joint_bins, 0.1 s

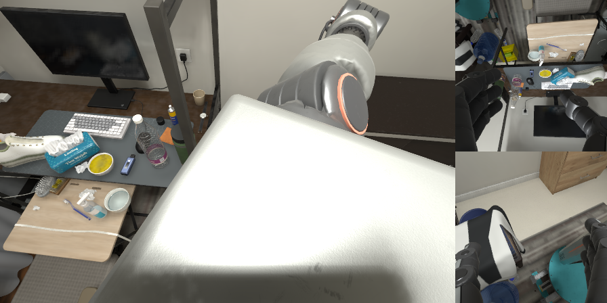R joints -47 83 -33 138 66 -69 -40, -43 -396 982, -75 14 -65, 8 99 12, 126, tips 0 -75 145, 23 74 147, 0 74 147, -23 74 147. L joints 55 54 -31 84 -88 101 34, 572 342 1307, 9 -49 -87, 98 19 0, 74, tips 0 47 145, 23 -45 146, 0 -45 146, -23 -45 146. Torso joints 942. Base. Head -64 58. Camera 80 -61 1657, 24 -48 -85, -90 -44 0

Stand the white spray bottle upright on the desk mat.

127 128 128 129 126 129 129 255 128 128 128 128 128 128 128 128 128 128 128 128 127 129 129 129 129 128 128 151 128 128 128 128 128 128 128 128 128 128 128 128 128 136 110 117 128 128
